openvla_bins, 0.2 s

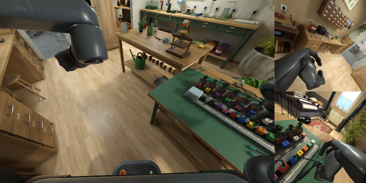R 532 148 389, 5 58 81, 76 51 -41, 16, tips 17 24 108, 26 68 109, 6 44 75, -13 40 67. L -254 -150 385, -21 -39 90, 90 -43 3, 5, tips 17 -31 108, 25 -61 109, 6 -44 75, -13 -40 66. Base. Head -1 47. Camera 527, 0 -68 -74

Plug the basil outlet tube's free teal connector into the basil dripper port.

129 128 126 128 129 129 42 128 128 128 128 128 128 128 128 128 128 128 128 128 128 128 128 128 128 12 128 128 128 128 128 128 128 128 128 128 128 128 128 128 128 128 128
